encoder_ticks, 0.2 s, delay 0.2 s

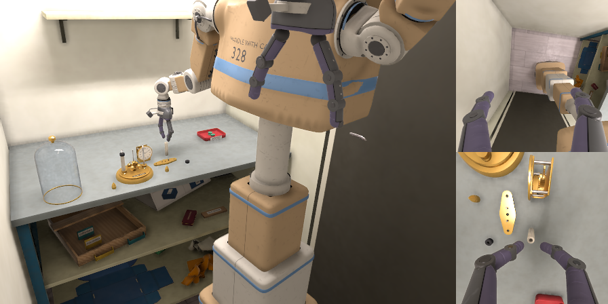R joints -14 26 97 53 -51 -76 46, -27 -672 893, 0 1 -100, -3 -100 -1, 26, tips 0 -22 146, 0 21 146. L joints 149 37 -123 109 -84 44 -120, 332 307 1368, 0 0 -100, 0 -100 0, 126, tips 0 75 146, 0 -74 147. Torso joints 732. Base. Camera 705 601 1507, -60 -68 -43, -76 65 4
1888,2347,3151,2653,1467,1183,2569,26,0,-22,146,0,21,146,3747,2469,644,3284,1093,2554,683,126,0,75,146,0,-74,147,732,0,0,2048

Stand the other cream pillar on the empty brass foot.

1880,2348,3119,2624,1503,1221,2556,15,0,-16,144,0,12,143,3748,2470,645,3285,1092,2554,684,126,0,75,146,0,-74,147,732,0,0,2048
